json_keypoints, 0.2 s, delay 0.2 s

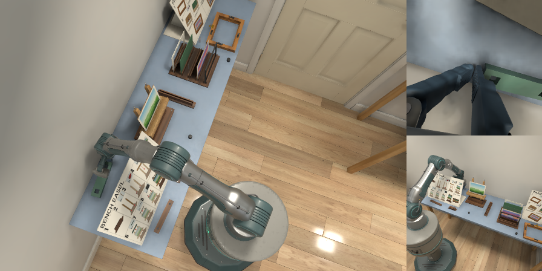R 629 -322 20, 13 -5 -99, 29 96 -1, 4. Base. Camera 336 101 1525, -10 -33 -94, -99 5 9
{"arm": {"points": [612.9, -315.8, 139.0, 625.5, -333.0, 20.3, 632.6, -310.1, 20.1]}, "base": [0.0, 0.0, 0.000]}

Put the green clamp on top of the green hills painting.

{"arm": {"points": [623.5, -281.6, 138.7, 635.7, -300.2, 20.0, 643.7, -274.4, 19.8]}}
